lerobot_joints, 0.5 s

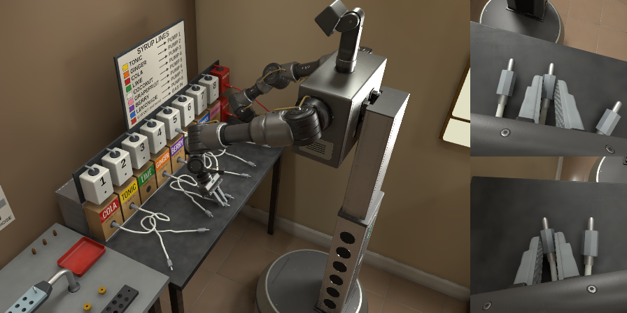R joints 69 2 -142 39 -75 32 106, 464 -296 18, -49 -29 -82, -42 90 -7, 17. L joints 69 12 -123 59 -69 31 143, 400 206 17, -60 -6 -80, -10 99 0, 17. Torso joints 858. Camera -325 1288 1295, 41 -67 -62, -84 -53 1
{"right_j1.pos": 69.5, "right_j2.pos": 1.8, "right_j3.pos": -141.7, "right_j4.pos": 38.8, "right_j5.pos": -74.8, "right_j6.pos": 32.2, "right_j7.pos": 106.4, "right_grip.pos": 15, "left_j1.pos": 68.8, "left_j2.pos": 12.3, "left_j3.pos": -122.9, "left_j4.pos": 58.8, "left_j5.pos": -69.2, "left_j6.pos": 30.5, "left_j7.pos": 142.6, "left_grip.pos": 15, "t1.pos": 858.1}

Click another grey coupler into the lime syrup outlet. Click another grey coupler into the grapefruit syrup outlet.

{"right_j1.pos": 76.6, "right_j2.pos": 4.7, "right_j3.pos": -132.5, "right_j4.pos": 52.8, "right_j5.pos": -80.5, "right_j6.pos": 26.1, "right_j7.pos": 112.8, "right_grip.pos": 0, "left_j1.pos": 75.2, "left_j2.pos": 22.0, "left_j3.pos": -120.7, "left_j4.pos": 69.9, "left_j5.pos": -73.4, "left_j6.pos": 29.0, "left_j7.pos": 141.6, "left_grip.pos": 0, "t1.pos": 858.2}
